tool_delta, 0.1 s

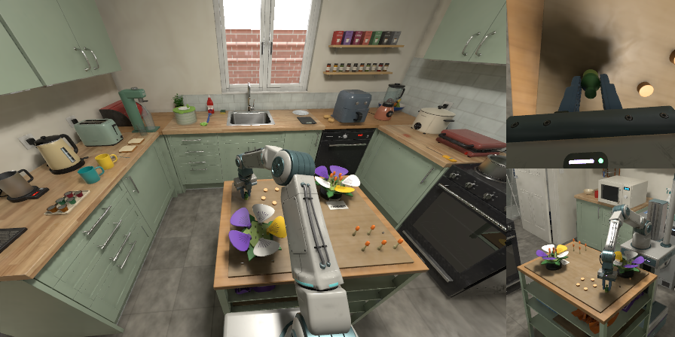R -39 656 659, 0 100 0, 90 0 43, 26. Base. Camera 708, 0 59 81, 100 0 0

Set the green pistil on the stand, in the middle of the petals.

R489498470500500500496 B500500500
